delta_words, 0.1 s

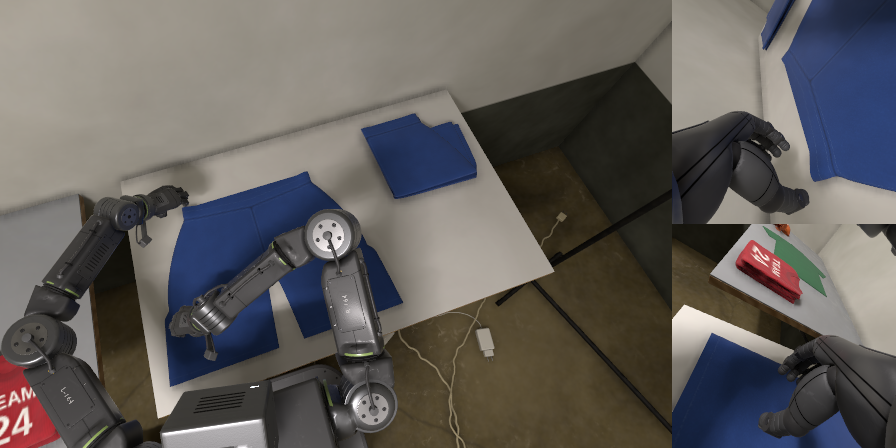R -331 982 139, 1 100 -5, -100 1 6, 46, tips 13 10 104, 18 68 106, 3 69 105, -10 70 102, -23 71 92. L -434 982 470, -19 95 25, -79 1 -61, 46, tips 12 -10 104, 18 -68 106, 3 -69 105, -10 -70 102, -23 -71 92. Base. Camera 1080, 1 92 40, 100 -1 0

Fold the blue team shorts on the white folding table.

R left 27 down 18 near 33 ccw 7 open 1t500500500i500500500m500500500r500500500l500500500 L left 1 down 19 away 6 tipaway 1 cw 5 tipleft 1 close 1t500500500i500500500m500501500r500500500l500500500 B500500500
